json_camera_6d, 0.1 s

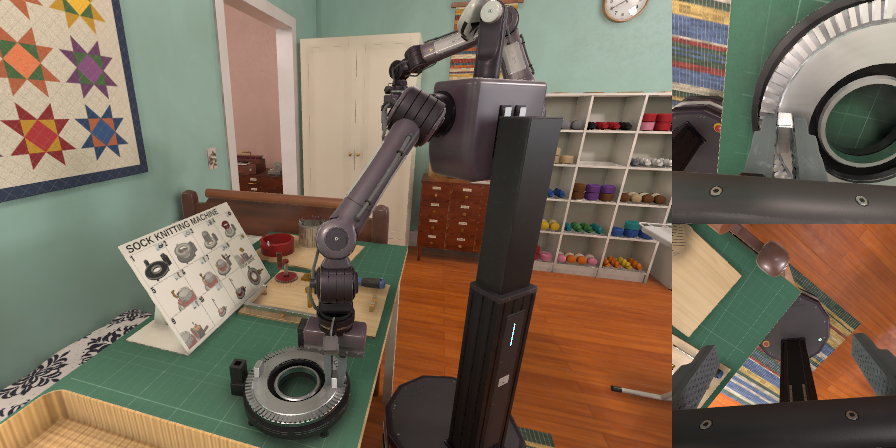R 243 -384 1356, 0 95 32, 89 -14 43, 110. L -1 301 665, -1 95 32, -98 -6 16, 12. Base. Camera 560, 0 -95 -32
{"right": {"position": [0.243, -0.384, 1.356], "rotation": [-0.448, -0.282, 0.848, 0.894, -0.140, 0.425], "gripper": 0.110}, "left": {"position": [-0.001, 0.301, 0.665], "rotation": [-0.175, 0.313, -0.934, -0.985, -0.062, 0.164], "gripper": 0.012}, "base": [0.000, 0.000, 0.000]}

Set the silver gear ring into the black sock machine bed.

{"right": {"position": [0.243, -0.384, 1.356], "rotation": [-0.448, -0.283, 0.848, 0.894, -0.139, 0.426], "gripper": 0.110}, "left": {"position": [0.000, 0.303, 0.665], "rotation": [-0.175, 0.312, -0.934, -0.984, -0.076, 0.159], "gripper": 0.000}, "base": [0.000, 0.000, 0.000]}
